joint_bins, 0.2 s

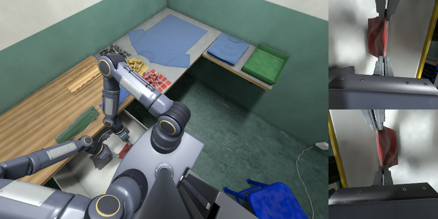R joints -2 76 14 104 -22 35 -45, 264 7 733, -54 23 -81, 82 -7 -56, 3. L joints 9 69 11 108 -32 45 -56, 271 113 739, -57 -10 -82, -82 7 57, 3. Torso joints 543. Base. Head -55 66. Camera 8 -48 1533, 23 -33 -91, -82 -57 0

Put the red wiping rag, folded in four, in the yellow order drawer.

125 126 124 126 124 121 129 0 126 127 126 126 124 120 129 0 128 128 128 128 128 128
